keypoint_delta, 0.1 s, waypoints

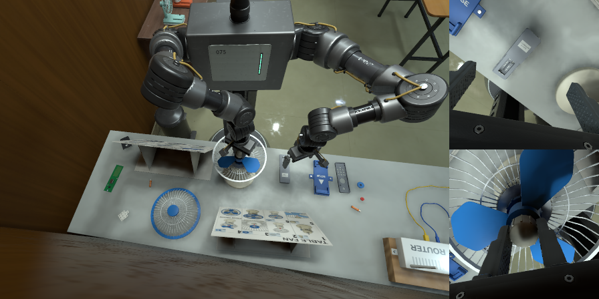R 22 833 380, 0 100 0, -84 0 55, 30. L 266 862 353, 0 100 -1, -93 -1 -37, 110. Base. Camera 1095, -4 90 43, 100 5 0

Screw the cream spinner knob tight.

R500500500476500490521500510 L500500498500500504500498504 B501500501
